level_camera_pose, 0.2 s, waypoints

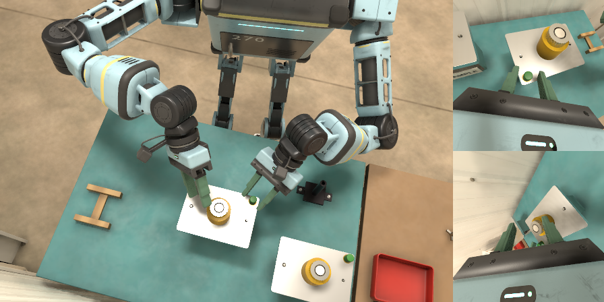R -32 784 226, 23 70 -67, -51 68 53, 54. L 99 873 247, -49 71 -50, -72 -1 70, 39. Base. Camera 1036, 3 92 39, 100 -4 0
R492696307523570433449568553054 L525718312451571450428499570039 B500500500

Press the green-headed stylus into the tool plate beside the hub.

L525719312451571450428499570040
